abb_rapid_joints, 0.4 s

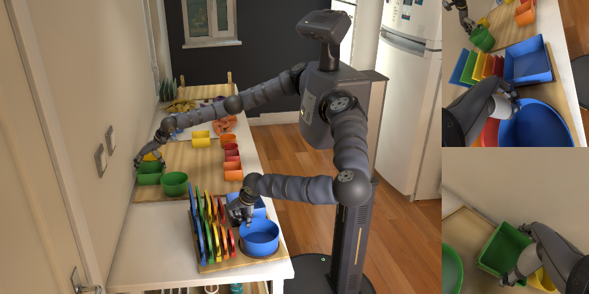R joints 64 18 -59 42 41 -52 28, 763 -219 68, -1 0 -100, 100 -6 -1, 96, tips 16 -15 122, 21 110 122, 4 109 124, -13 109 120, -27 100 105. L joints 59 71 -85 117 79 -47 -16, 405 246 62, -11 12 -99, -49 86 15, 0, tips 15 -40 124, 23 -52 125, 6 -52 125, -10 -43 56, -22 -42 51. Torso joints 788. Base. Camera 563 1279 894, -7 -89 -45, -99 11 -5
T_ROB_R: MoveAbsJ [64.1,17.8,-58.8,41.8,41.0,-52.1,27.8], vmax, fine, tool0;
T_ROB_R: g_MoveTo 96.0;
T_ROB_R: Set_thumb [15.6,-14.8,121.5];
T_ROB_R: Set_index [21.0,110.2,122.1];
T_ROB_R: Set_middle [4.0,109.4,123.9];
T_ROB_R: Set_ring [-12.6,109.1,120.3];
T_ROB_R: Set_little [-26.8,99.7,104.7];
T_ROB_L: MoveAbsJ [58.9,70.9,-84.6,117.4,79.1,-46.7,-15.7], vmax, fine, tool0;
T_ROB_L: g_MoveTo 0.0;
T_ROB_L: Set_thumb [14.7,-39.8,123.7];
T_ROB_L: Set_index [22.8,-51.9,125.3];
T_ROB_L: Set_middle [6.3,-52.2,125.2];
T_ROB_L: Set_ring [-10.0,-42.8,55.5];
T_ROB_L: Set_little [-22.0,-41.8,50.8];
Set_torso [787.6];
Set_base [0.0,0.0,0.0];

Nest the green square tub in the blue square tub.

T_ROB_R: MoveAbsJ [64.0,17.7,-58.9,41.5,40.9,-51.7,27.9], vmax, fine, tool0;
T_ROB_R: g_MoveTo 94.9;
T_ROB_R: Set_thumb [15.4,-3.9,124.0];
T_ROB_R: Set_index [20.9,101.3,124.9];
T_ROB_R: Set_middle [4.0,105.6,124.6];
T_ROB_R: Set_ring [-12.5,107.0,120.6];
T_ROB_R: Set_little [-27.6,102.8,102.6];
T_ROB_L: MoveAbsJ [59.0,70.8,-84.5,117.3,79.2,-46.9,-15.7], vmax, fine, tool0;
T_ROB_L: g_MoveTo 6.4;
T_ROB_L: Set_thumb [14.8,-34.6,124.2];
T_ROB_L: Set_index [23.7,-57.2,125.4];
T_ROB_L: Set_middle [6.5,-57.7,125.5];
T_ROB_L: Set_ring [-10.2,-42.2,56.0];
T_ROB_L: Set_little [-21.6,-41.7,50.9];
